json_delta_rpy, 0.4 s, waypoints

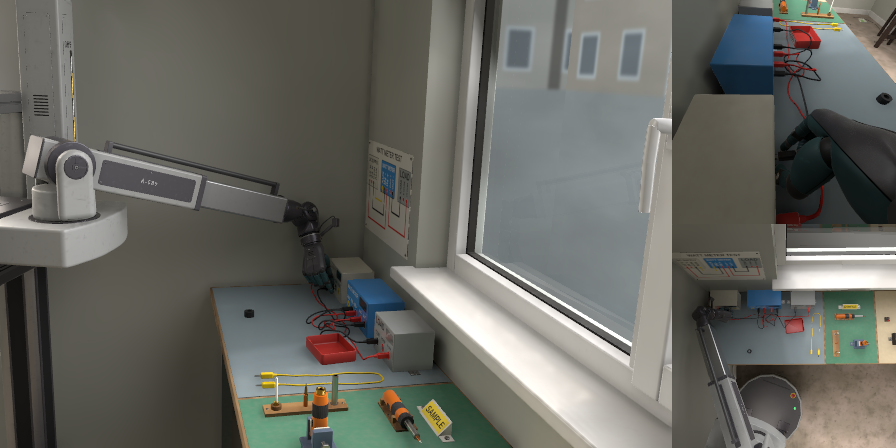R 649 456 37, 46 26 -85, -7 -94 -32, 5, tips 10 34 119, 15 72 123, 7 37 86, -9 31 76, -18 32 68. Base. Camera 858 -1565 678, -10 97 -22, 99 11 4

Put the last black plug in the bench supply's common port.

{"arm": {"position": {"x": -10.4, "y": -9.5, "z": -0.9}, "rotation": {"roll": 1.2, "pitch": -5.6, "yaw": 15.1}, "grip": 0.33, "thumb": {"thumb_x": 18.2, "thumb_y": -27.7, "thumb_z": 5.5}, "index": {"index_x": 0.0, "index_y": -3.0, "index_z": 0.0}, "middle": {"middle_x": 0.0, "middle_y": -0.2, "middle_z": 1.6}, "ring": {"ring_x": -0.4, "ring_y": 0.6, "ring_z": 1.2}, "little": {"little_x": -0.3, "little_y": 0.6, "little_z": 2.1}}, "base": {"forward": 0.1, "left": 0.1, "turn_left": 0.0}}
